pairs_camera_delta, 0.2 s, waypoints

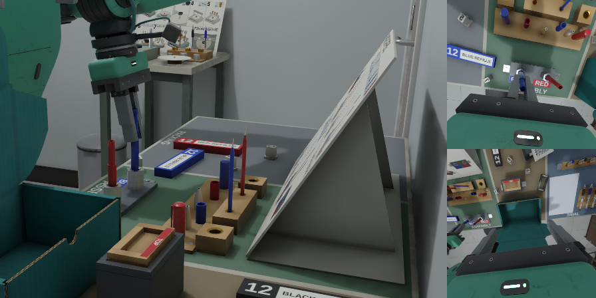R -171 -141 509, -4 96 29, -24 27 -93, 110. L -143 -26 897, 16 96 22, -29 26 -92, 11. Camera 1156, 4 -96 -28

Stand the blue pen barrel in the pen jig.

R: position x=+0 y=+0 z=+0 rotation rx=-0.1 ry=+0.0 rz=+0.0 | L: position x=+0 y=+5 z=+1 grip=-11
